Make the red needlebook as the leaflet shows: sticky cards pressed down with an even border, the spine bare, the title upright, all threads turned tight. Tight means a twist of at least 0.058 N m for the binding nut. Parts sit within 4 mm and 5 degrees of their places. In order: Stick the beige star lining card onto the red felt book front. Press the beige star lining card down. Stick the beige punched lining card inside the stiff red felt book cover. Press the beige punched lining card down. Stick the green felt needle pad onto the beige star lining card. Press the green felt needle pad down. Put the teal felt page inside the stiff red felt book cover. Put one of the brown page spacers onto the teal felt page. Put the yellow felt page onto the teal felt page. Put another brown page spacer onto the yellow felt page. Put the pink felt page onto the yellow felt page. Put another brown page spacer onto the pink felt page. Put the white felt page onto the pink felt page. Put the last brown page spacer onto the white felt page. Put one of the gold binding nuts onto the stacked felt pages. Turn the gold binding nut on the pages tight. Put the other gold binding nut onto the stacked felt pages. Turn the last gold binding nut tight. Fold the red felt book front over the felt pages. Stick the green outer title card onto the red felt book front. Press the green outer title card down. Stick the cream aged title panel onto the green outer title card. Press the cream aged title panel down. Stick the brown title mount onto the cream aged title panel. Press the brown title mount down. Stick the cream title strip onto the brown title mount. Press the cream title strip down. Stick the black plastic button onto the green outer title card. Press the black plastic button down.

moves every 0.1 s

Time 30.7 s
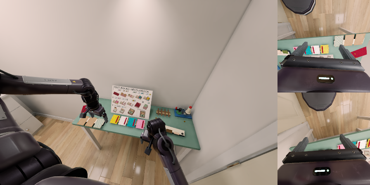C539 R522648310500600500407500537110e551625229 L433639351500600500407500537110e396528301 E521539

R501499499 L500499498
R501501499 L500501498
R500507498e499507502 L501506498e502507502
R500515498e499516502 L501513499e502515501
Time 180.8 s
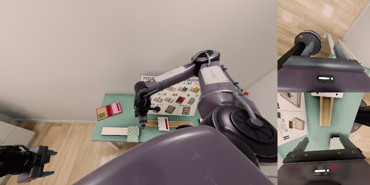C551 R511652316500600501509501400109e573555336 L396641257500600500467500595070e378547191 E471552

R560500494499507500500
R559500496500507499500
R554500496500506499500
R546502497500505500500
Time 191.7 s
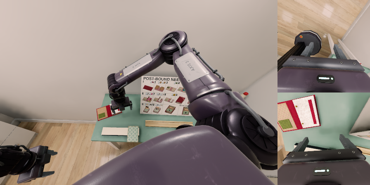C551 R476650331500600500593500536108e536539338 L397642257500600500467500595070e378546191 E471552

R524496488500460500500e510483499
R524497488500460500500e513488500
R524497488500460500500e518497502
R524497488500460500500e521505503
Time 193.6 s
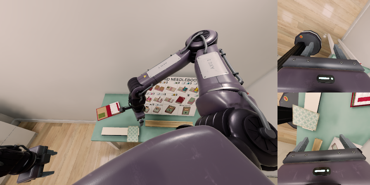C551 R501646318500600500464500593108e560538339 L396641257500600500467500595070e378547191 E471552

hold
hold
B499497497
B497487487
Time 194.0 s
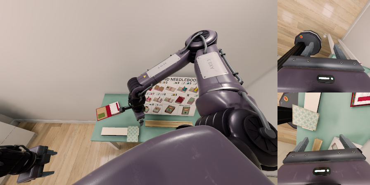C551 R501646318500600500464500593108e560538339 L397642257500600500467500594070e379547190 E471552

B493474473
R506500501 B489462460
B485452450
B483446443
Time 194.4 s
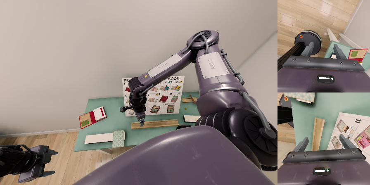C552 R502647318500600500465500593108e557538339 L398641257500600500467500595070e376546187 E471552

B482443440
B483444442
B484449447
B487457454
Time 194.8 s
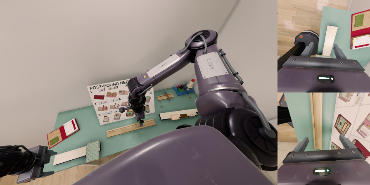C552 R500647318499600500464500593108e555538338 L396641257500600500467500594070e375547187 E471552

B490467464
R498499498500500499500 B494479477
R497499498 B497492491
hold
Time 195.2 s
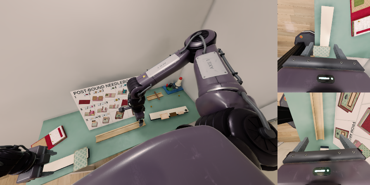C552 R499647318500600500464500593108e558538338 L395641257500600500467500594070e376547190 E471552

hold
hold
hold
hold
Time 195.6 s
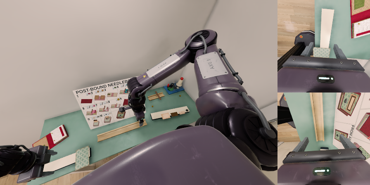C551 R501646318500600500464500593108e561538339 L397641257500600500467500594070e378546191 E471552

hold
hold
hold
hold
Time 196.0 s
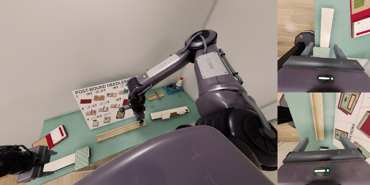C551 R501646318500600500464500593108e560538339 L397641257500600500467500595070e378546191 E471552

R513501503
R528503508e535510495
R542505512e553520488
R553508515e562518479
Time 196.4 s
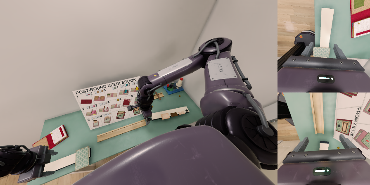C551 R514649322500600500464500593108e575543336 L397642257500600500467500595070e378546191 E471552

R557508517e565517470
R555506521e558512465
R551507530
R544506539
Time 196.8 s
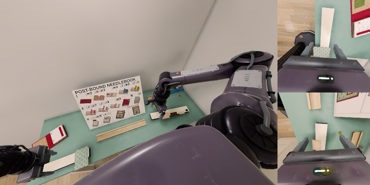C551 R537651334500600500464500593108e599548321 L396641257500600500467500594070e378547191 E471552

R532504548
R520503556
R510501559501501500500
R503499559
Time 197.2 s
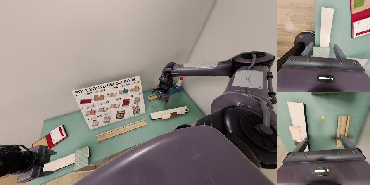C551 R546653359500600500465500594108e600548320 L396641257500600500467500594070e378546191 E471552

R500499554e472494523
R500501547
R500504531
R501507514
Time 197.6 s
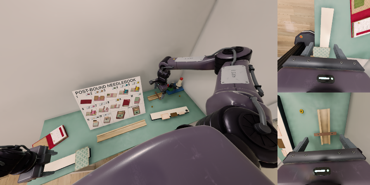C552 R546655376500600500465500594108e590547328 L396642257500600500467500595070e378547191 E471552

R501505505
hold
hold
hold
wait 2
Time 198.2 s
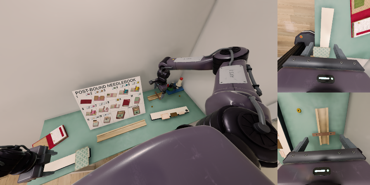C551 R546656377500600500465500594108e588548329 L396642257500600500467500594070e378547191 E471552

hold
R501508499
R501517499500501500500
R500518499
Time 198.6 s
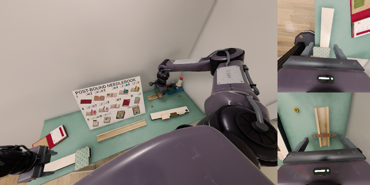C551 R546661377500600500466500594108e587550330 L396642257500600500467500595070e378547191 E471552

R500514499
R500511499500500500500
R501508499
R500504499
